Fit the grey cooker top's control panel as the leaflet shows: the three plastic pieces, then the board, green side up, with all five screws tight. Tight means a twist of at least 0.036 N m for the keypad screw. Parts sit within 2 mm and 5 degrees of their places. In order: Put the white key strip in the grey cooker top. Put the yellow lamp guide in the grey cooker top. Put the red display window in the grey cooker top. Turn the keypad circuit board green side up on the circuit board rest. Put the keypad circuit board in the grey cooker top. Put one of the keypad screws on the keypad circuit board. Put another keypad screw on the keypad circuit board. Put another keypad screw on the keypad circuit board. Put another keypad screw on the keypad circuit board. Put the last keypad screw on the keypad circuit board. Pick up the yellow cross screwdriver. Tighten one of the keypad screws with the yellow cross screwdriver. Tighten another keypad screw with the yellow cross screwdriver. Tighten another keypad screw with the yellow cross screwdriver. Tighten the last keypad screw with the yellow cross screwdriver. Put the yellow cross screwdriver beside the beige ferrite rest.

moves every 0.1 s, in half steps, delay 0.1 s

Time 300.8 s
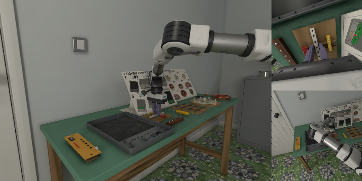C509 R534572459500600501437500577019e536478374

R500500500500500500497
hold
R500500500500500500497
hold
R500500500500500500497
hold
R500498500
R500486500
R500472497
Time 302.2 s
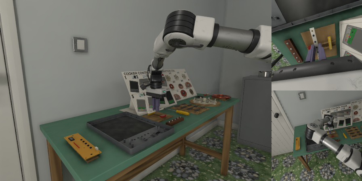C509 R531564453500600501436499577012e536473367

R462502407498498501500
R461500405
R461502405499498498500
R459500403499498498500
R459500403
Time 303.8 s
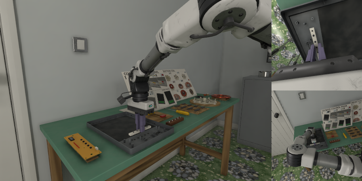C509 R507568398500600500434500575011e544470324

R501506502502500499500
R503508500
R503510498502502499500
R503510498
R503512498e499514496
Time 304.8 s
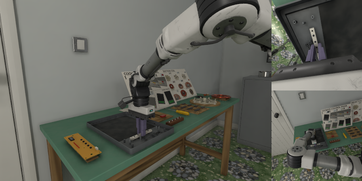C509 R509573398501600501434500576011e544474323

R500510500
hold
hold
R500502500502500499510
R500502500502500499507
hold
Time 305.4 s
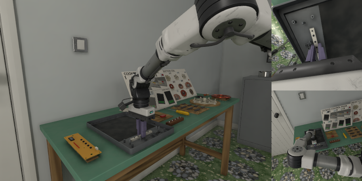C509 R509574398501600501435500576011e543475323

hold
R500498500
R500486500
R501472504
R505462521
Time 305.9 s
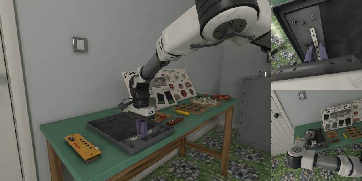C509 R509573398501600502434499575018e544474323

R511460539
R517472564
R522490581
R524500594498500501500
R523500600
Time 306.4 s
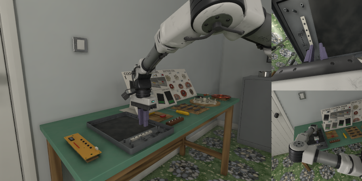C509 R512566410501600502434499575018e541471330

R524500601
R525500603
R525500603
R525500603
R527500602500498500500
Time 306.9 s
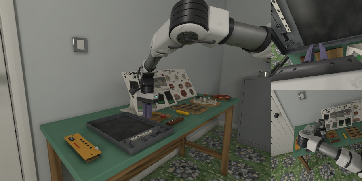C509 R518566436500600501434500575018e536473352

R525500603
R526498600
R523498592
R517500571
R511500546
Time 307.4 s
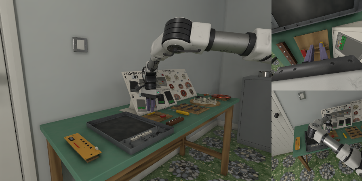C509 R525566461500600500434500575018e537477375

R505500521
hold
hold
R500514500
R500526500
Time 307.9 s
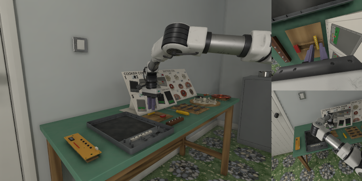C509 R527566467500600500434500575018e538478381

R500534500
R499530498
R499518498500498500500
hold
hold
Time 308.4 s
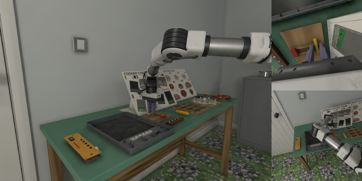C509 R527573467500600500433500575018e538482382

R500500500500500500497
hold
hold
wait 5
R500500500500500500497
hold
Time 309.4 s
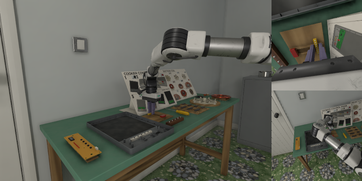C509 R527573467500600500433500574012e538482382

R500500500500500500497
hold
R500500500500500500497
hold
R500498500
R500484500
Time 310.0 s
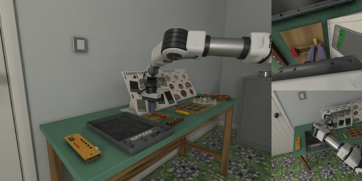C509 R527573467500600500433500574009e538482382

R499470496
R497464472
R493470446
R488482422500502500500
R487494408
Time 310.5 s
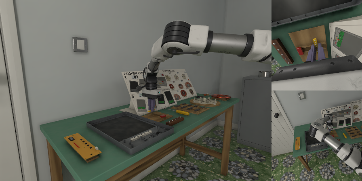C509 R526566462500600500433500574009e537477376

R487500398
R485500395e501486406
R486500392e507488404
R484502390
R484502390498500501500
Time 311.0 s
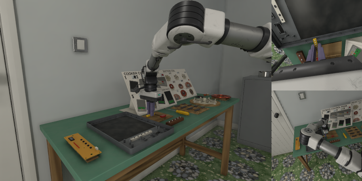C509 R522565436500600501434499575009e536472352

R484500390
R486500392497502500500
R486502392
R486506396
R486510406
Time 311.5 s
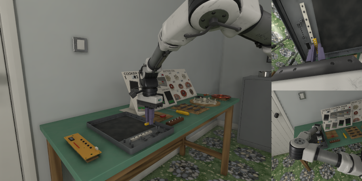C509 R518565408500600500435500576009e543468329

R491518437500500500500
R495524469
R499518491
R500508500
hold
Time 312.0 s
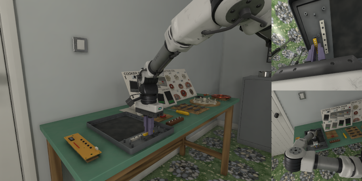C509 R516570394500600500435500576009e547469319

hold
hold
R500504500
R500506500
R498510501
R498512501
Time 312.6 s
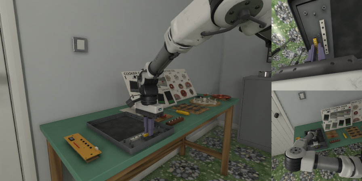C509 R516570394500600500435500576009e547469319

R500512500
R500510500
R500510500
R500510500
hold
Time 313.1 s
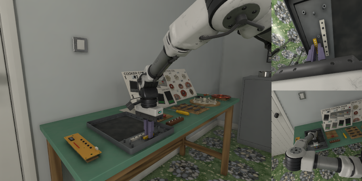C509 R516573394500600500435500576009e546471320

hold
R500500500
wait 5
R500500500502500499515
hold
hold
hold
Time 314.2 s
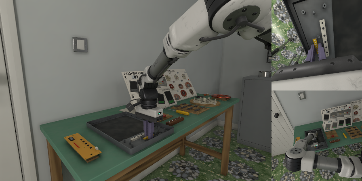C509 R516574394500600501435500576019e546471319

R500496500
R500482500
R503468508
R512460526
R521464546
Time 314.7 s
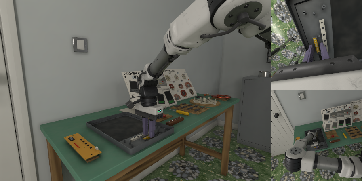C509 R516571395500600501434500576024e546469319

R531480569
R535494586
R539498595
R542498598
R543498600
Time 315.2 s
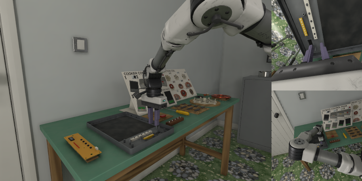C509 R524566413500600501435500576024e542467332

R544498601
R543498600500498500500
R543498600
R542500598
R538500589
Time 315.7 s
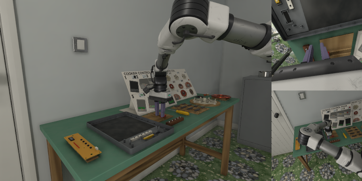C509 R535565438500600500434500575024e537469355

R528498566
R518498541
hold
R501500504
R500500500
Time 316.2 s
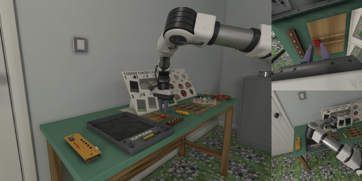C509 R542565453500600500434500575024e537471369

hold
R500504500
R500518500500502500500
R501530502
R501532502
R500526500
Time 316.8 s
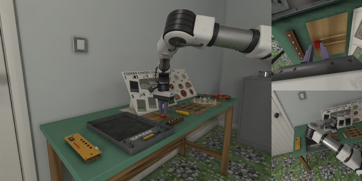C509 R542568453500600500434500576024e537473369

R500516500
hold
hold
R499498498500500500497
hold
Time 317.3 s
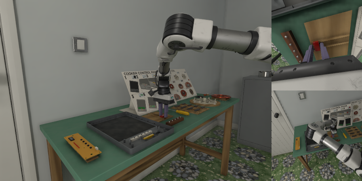C509 R542572453500600500434500576024e536475370

R500500500
hold
R500500500500500500497
hold
R500500500500500500497
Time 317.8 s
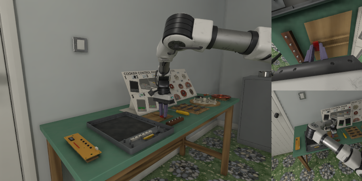C509 R542572453500600500434500576018e536475370

hold
R500500500500500500497
R500490500500500500497
R499474498
R494466482500500500497
R488468457
R481480433
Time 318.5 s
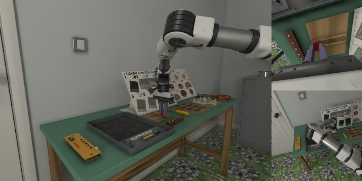C509 R542568452500600500435500576017e537472368

R476490416e503486423
R472498404e507490411
R470500398e513486409
R469502396498500501500e517490411
R469502396e522488412
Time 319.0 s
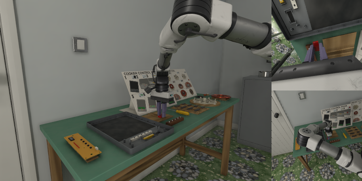C509 R535565431500600501434500575017e538467347

R470504401
R472506407
R481516433
R490524463
R496522488
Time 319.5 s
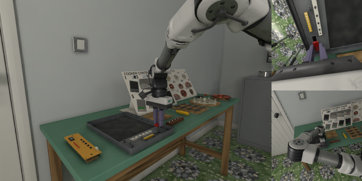C509 R528566407500600500434500576017e544465327

hold
R500502500
hold
hold
R500502500
R498506501
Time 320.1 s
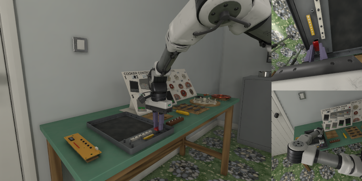C509 R527569405500600500435500576017e544467327

R498510501498500501500
R498512501
R498512501498502501500
R499510498
R500510500
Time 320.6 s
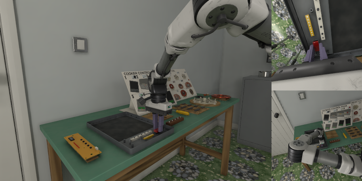C509 R527572406499600499435500576017e543468328

R500510500
hold
R500500500
hold
hold
hold
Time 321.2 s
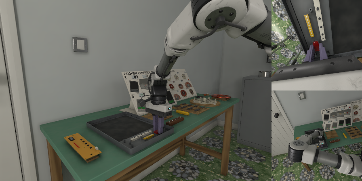C509 R527573405499600499435500576017e543469328

hold
hold
R500500500500500500507
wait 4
R500490500
R500474500
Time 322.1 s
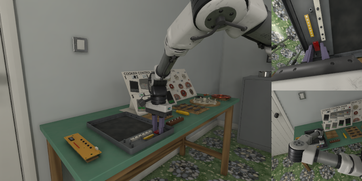C509 R527573405499600499435500576024e543469328

R500462500
R500460500e509488489
R500474500e505500486
R500490500e501506492
R500498500
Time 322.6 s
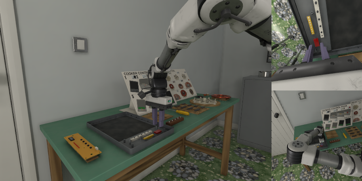C509 R527565405499600499435500576024e545466326

hold
R500500500500500500540
R491500491503502500540
R479500481508506501540
R457498465518512504538
R438494449528518507500
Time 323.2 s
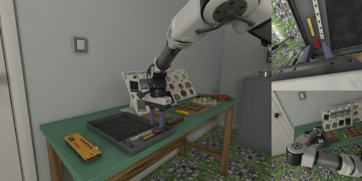C509 R525565404499600502437498577046e546467323

R428490441534522512500
R423486442536524519500
R423482445536524526500
R421476446539522533500
R421472446539522541500
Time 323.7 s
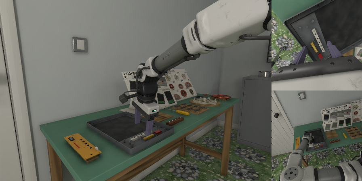C509 R507562391490595530454468583069e558476299

R421470446540522548500
R421468449540520555500
R424466449539518561500
R430468452535516566500
R436472453532512571500
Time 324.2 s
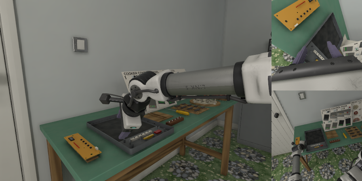C509 R487554378464567565492428569069e578502282

R444480454526510573500
R453486455520506575500
R463498455511504576500
R471510457504502576500
R482530459491498576500
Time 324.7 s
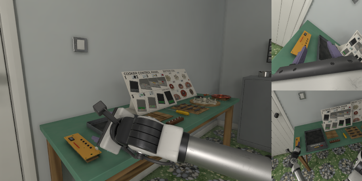C509 R473549366442520579546428552069e593545292

R492546461480496574500
R500562463467494566500
R510574466456492559500
R513570473457492543500
R511556482467494529500
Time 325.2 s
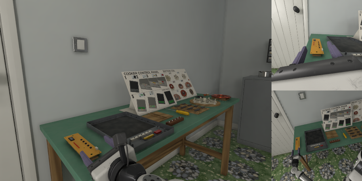C509 R471562356436497577575479562069e599566312

R506532491479496515500
R502512496
R500502500
R500500500500500500500
hold
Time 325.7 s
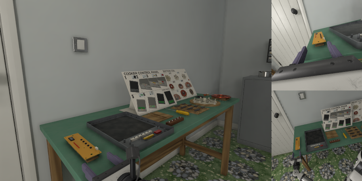C509 R472570354434500575575500566069e602569315

hold
R494502509
R489506523
R483508535
R478508538
R476506535
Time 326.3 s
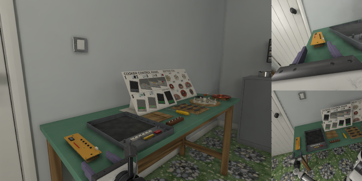C509 R471571358434500575575500566069e600569317

R478502528
R486500518
hold
hold
hold
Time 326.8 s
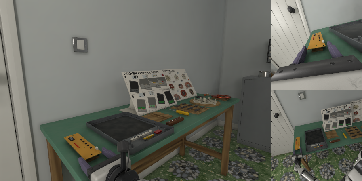C509 R466572364434500575575500566069e596568318

R500500500500500500460
R500500500500500500460
R500500500500500500460
hold
R500500500500500500490
R500500500500500500490
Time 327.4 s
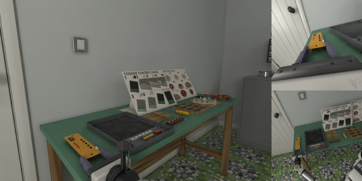C509 R467572364434500575575500566058e596568318

R500500500500500500490
R500488497
R504472495502502499500
R505462494517502480500
R506462495543500454500
R506468495562500432500e506478464
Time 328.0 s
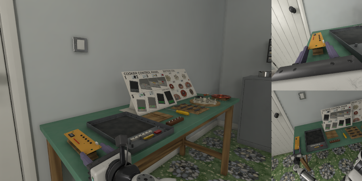C509 R467566363434501576575487565057e596567315

R506474495572502423500
R504482495576502417500
R502490499578500416500
R500496500578500413500
R500498500578502413500
